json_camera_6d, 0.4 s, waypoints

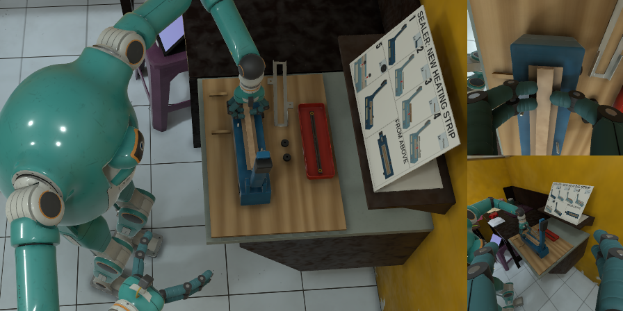R -117 208 1315, 53 -56 63, 82 54 -21, 126, tips 0 -75 146, 12 74 147, -12 74 147. L 42 -126 2000, -3 51 86, 99 -7 8, 14, tips 0 14 128, 12 -16 130, -12 -16 130. Base. Camera 1816, 2 -45 -89
{"right": {"position": [-0.117, 0.208, 1.315], "rotation": [0.220, -0.629, -0.746, 0.817, 0.536, -0.211], "gripper": 0.126, "thumb": [0.000, -0.075, 0.146], "index": [0.012, 0.074, 0.147], "middle": [-0.012, 0.074, 0.147]}, "left": {"position": [0.042, -0.126, 2.000], "rotation": [-0.098, -0.858, 0.504, 0.995, -0.067, 0.080], "gripper": 0.014, "thumb": [0.000, 0.014, 0.128], "index": [0.012, -0.016, 0.130], "middle": [-0.012, -0.016, 0.130]}, "base": [0.000, 0.000, 0.000]}

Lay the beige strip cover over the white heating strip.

{"right": {"position": [-0.117, 0.207, 1.315], "rotation": [0.220, -0.629, -0.746, 0.818, 0.536, -0.211], "gripper": 0.126, "thumb": [0.000, -0.075, 0.146], "index": [0.012, 0.074, 0.147], "middle": [-0.012, 0.074, 0.147]}, "left": {"position": [0.042, -0.122, 2.007], "rotation": [-0.097, -0.879, 0.466, 0.995, -0.067, 0.080], "gripper": 0.000, "thumb": [0.000, 0.009, 0.126], "index": [0.012, -0.013, 0.128], "middle": [-0.012, -0.012, 0.128]}, "base": [0.000, 0.000, 0.000]}
